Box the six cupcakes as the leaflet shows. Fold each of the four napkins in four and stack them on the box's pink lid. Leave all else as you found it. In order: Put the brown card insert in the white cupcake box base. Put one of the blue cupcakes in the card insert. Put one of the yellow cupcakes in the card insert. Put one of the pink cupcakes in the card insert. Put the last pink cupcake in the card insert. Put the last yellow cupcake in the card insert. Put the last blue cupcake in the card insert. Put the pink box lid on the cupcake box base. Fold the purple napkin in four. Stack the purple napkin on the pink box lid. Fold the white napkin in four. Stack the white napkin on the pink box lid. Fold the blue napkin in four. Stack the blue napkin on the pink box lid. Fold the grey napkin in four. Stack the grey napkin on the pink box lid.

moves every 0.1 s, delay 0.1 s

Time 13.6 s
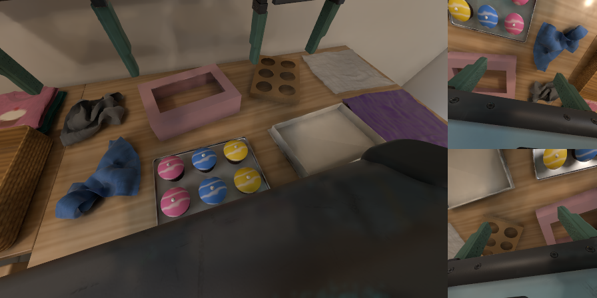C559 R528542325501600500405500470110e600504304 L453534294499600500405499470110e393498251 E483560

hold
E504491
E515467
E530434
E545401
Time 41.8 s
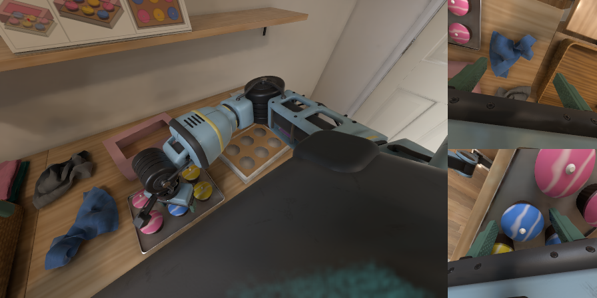C550 R465622290500600500402500517082e526555336 L395569261500600500418500443110e370530190 E465550

R500500500500500500497
hold
R500500500500500500497
hold
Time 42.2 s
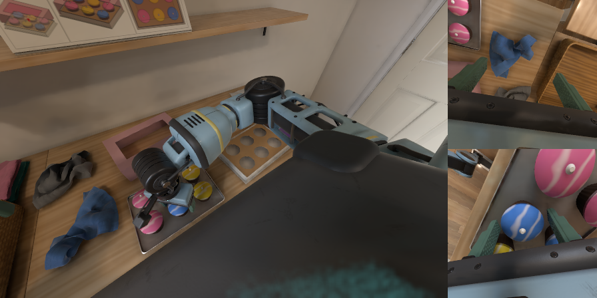C550 R465622290500600500402500517076e526555336 L395569261500600500418500443110e370530190 E465550

R500500500500500500497
hold
R500500500500500500497
hold
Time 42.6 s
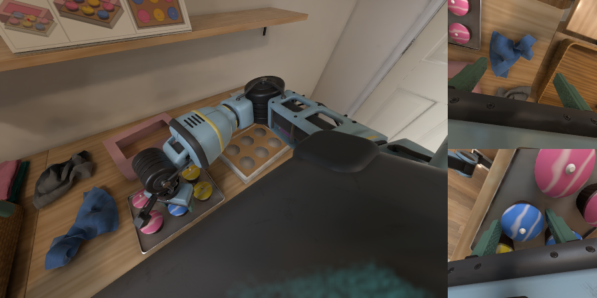C550 R465622290500600500402500517070e526555336 L395569261500600500418500443110e370530190 E465550

R500500500500500500497
hold
R500500500500500500497
hold
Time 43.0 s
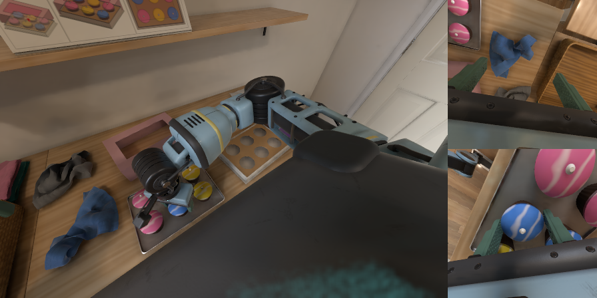C550 R465622290500600500402500517063e526555336 L395569261500600500418500443110e370530190 E465550

R500500500500500500497
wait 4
R500496500500500500497
R500490500500500500496
R500480500500500500509
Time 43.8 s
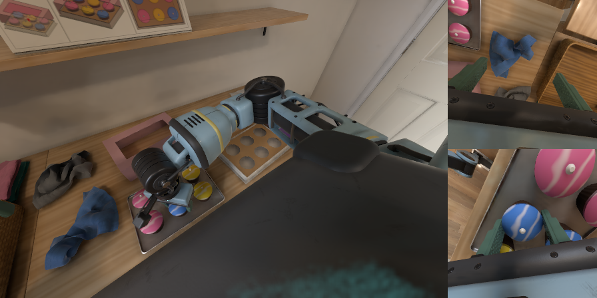C550 R465621290500600500402500517060e526554336 L395569261500600500418500443110e370530190 E465550

R500471500500500500497
R501465500e501477502
R503463502
R511469509500500500496
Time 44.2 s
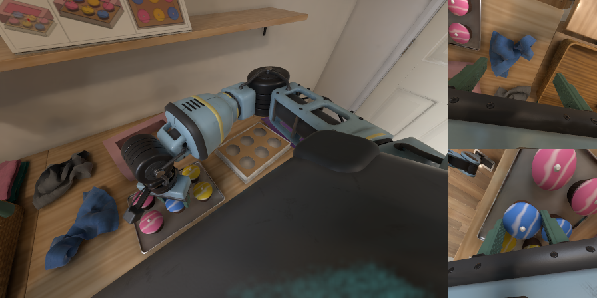C550 R465608290500600500402500517058e527546337 L395569261500600500418500443110e370530190 E465550

R521479516500499500509
R528490522500499500497
R531498525
R532501525500499500500
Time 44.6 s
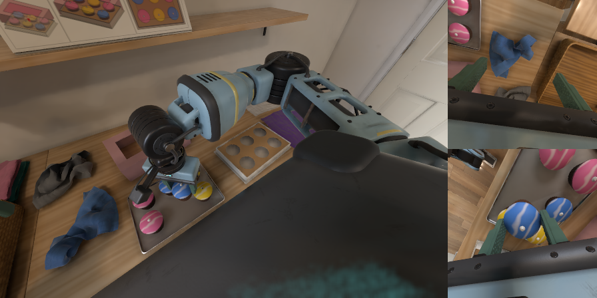C550 R474601298500600500401500517056e541543341 L395569261500600500418500443110e370530190 E465550

R532501524500499500496
R532501525500499500509e544498502
R532501525500499499497
R532501525500499499509
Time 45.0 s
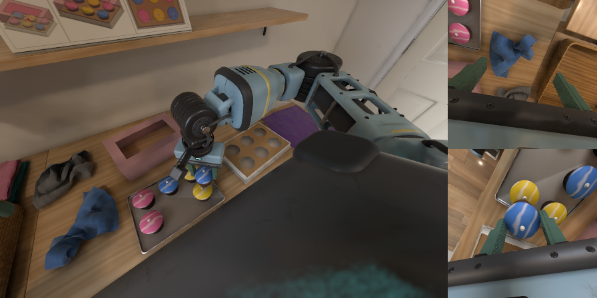C550 R489601309499600500401499515054e561543342 L395569261500600500418500443110e370530190 E465550

R532502525
R532501525
R532501525500499500500
R532501525
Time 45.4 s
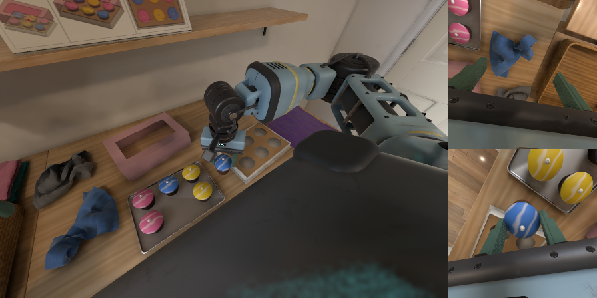C550 R503602320500600500401500514054e580544339 L395569261500600500418500443110e370530190 E465550

R532500525
R532500525500499500500e535498485
R532501525e532498484
R532501524e530500483
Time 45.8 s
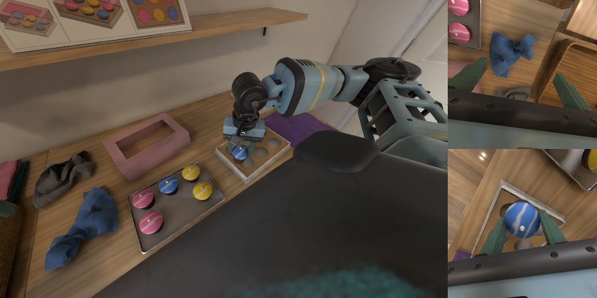C550 R517602331499600499401499513054e596544332 L396569261500600500418500443110e370530190 E465550

R532500525501499499500
R532501525
R532501525500499500500
R532501525500499500500
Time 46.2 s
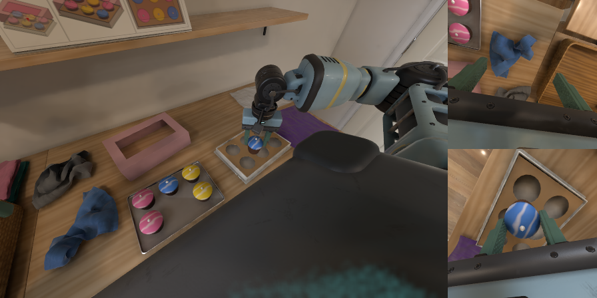C550 R531602341500600500401500511054e608544324 L396569261500600500418500443110e370530190 E465550

R532501524
R532501524
R532501525500499500500
R531504524
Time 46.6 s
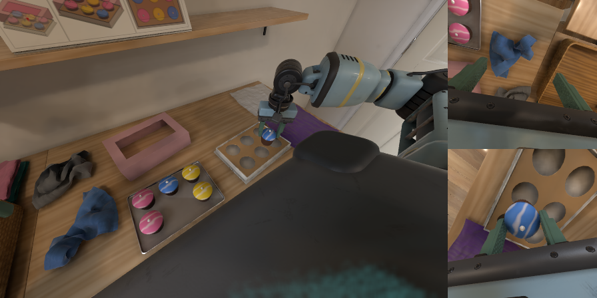C550 R547603354500600499400500510054e615545317 L396569261500600500418500443110e370530190 E465550

R528509522
R518518514
R507525506
R501521502
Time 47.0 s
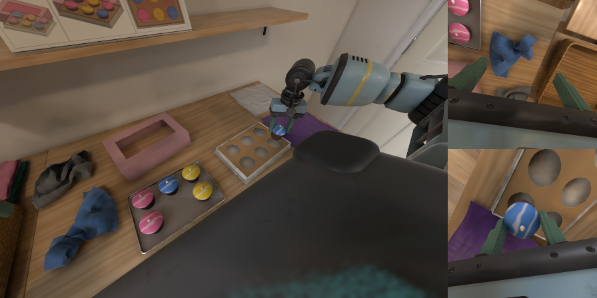C550 R555609360500600499400500510054e617546315 L396569261500600500418500443110e370530190 E465550

R499513500
hold
R500501499500499500500
R500500500
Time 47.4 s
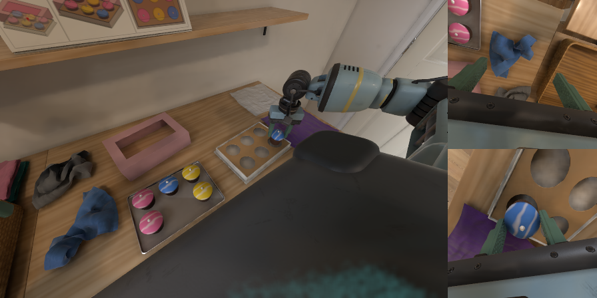C550 R555614360500600499400500509054e617546315 L396569261500600500418500443110e370530190 E465550

R500500500500500500500
hold
R500500500
R500501500
R500502500
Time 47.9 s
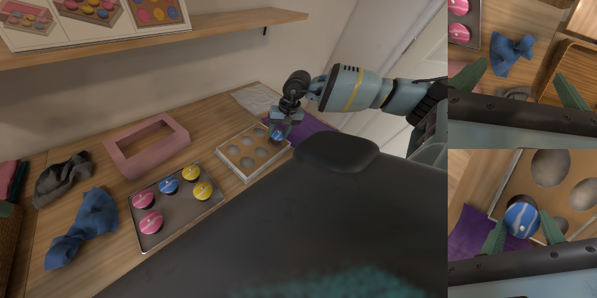C550 R556614360500600499400500509054e617546315 L396569261500600500418500443110e370530190 E465550

R500504500
R501505500
R501505500
R501505500
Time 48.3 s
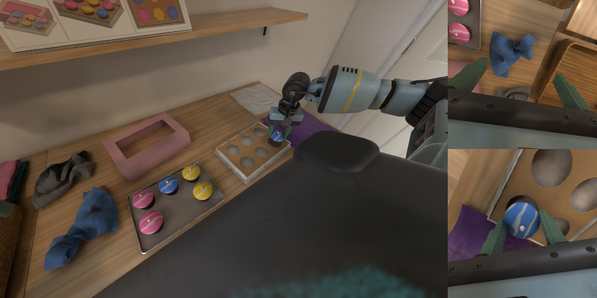C550 R556616360500600499400500509054e617547315 L396569261500600500418500443110e370530190 E465550

R500505500
R500505500
R500505500
R500505500
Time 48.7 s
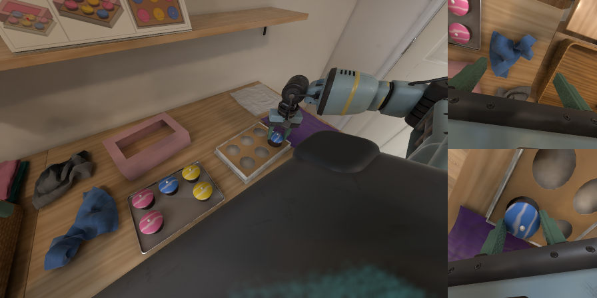C550 R556618360500600499400500509054e617547316 L396569261500600500418500443110e370530190 E465550

R500505500
R499505500
R499505500
R500505500
